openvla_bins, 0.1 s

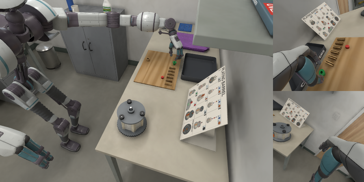R -353 205 505, 2 68 73, 96 19 -20, 119, tips 21 -14 152, 30 130 154, 6 130 155. L 312 -288 1283, 1 68 73, -61 -58 55, 42, tips 21 -27 153, 33 -89 155, 9 -89 155. Base. Camera 844, -2 -68 -73

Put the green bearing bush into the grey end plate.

128 128 128 128 128 128 255 128 128 128 128 128 128 128 128 128 129 128 132 128 128 128 89 128 128 128 128 128 128 128 128 128 128 128 128
